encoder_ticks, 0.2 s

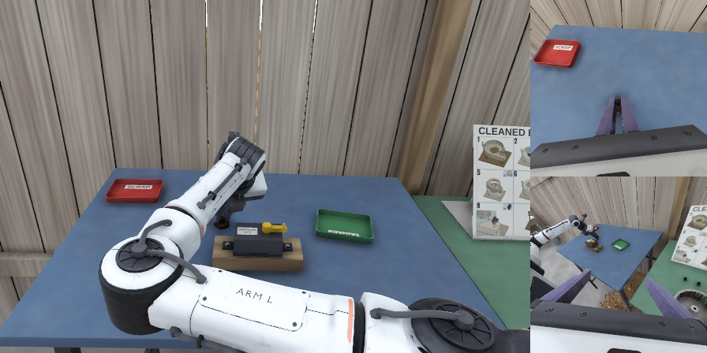R joints 70 40 -18 135 -80 89 45, 334 -54 247, 31 78 -54, 77 -54 -33, 128. L joints 89 98 -84 100 67 -69 -134, 438 658 28, 44 37 -82, 65 -76 0, 12. Torso joints 249. Camera -232 334 520, 84 28 -46, 34 -94 6
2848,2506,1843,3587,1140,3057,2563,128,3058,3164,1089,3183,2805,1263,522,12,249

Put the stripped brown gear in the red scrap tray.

2848,2506,1843,3587,1140,3056,2563,128,3058,3164,1090,3183,2805,1264,522,0,249
